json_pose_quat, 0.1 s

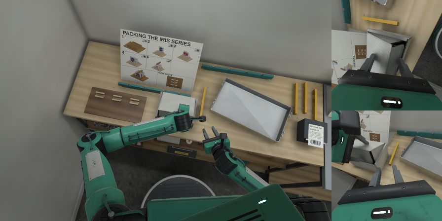R 438 -108 159, 81 15 -57, 21 -98 4, 34. L 537 9 133, 46 -11 -88, -86 21 -47, 68. Base. Camera 163 126 1270, 33 -3 -94, -4 -100 2
{"right": {"position": [0.438, -0.108, 0.159], "rotation": [0.032, -0.879, -0.105, -0.464], "gripper": 0.034}, "left": {"position": [0.537, 0.009, 0.133], "rotation": [0.150, -0.599, 0.764, -0.189], "gripper": 0.068}, "base": [0.000, 0.000, 0.000]}

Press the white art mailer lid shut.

{"right": {"position": [0.425, -0.150, 0.159], "rotation": [-0.012, -0.875, -0.142, -0.462]}, "left": {"position": [0.530, 0.010, 0.129], "rotation": [0.116, -0.606, 0.774, -0.142]}}
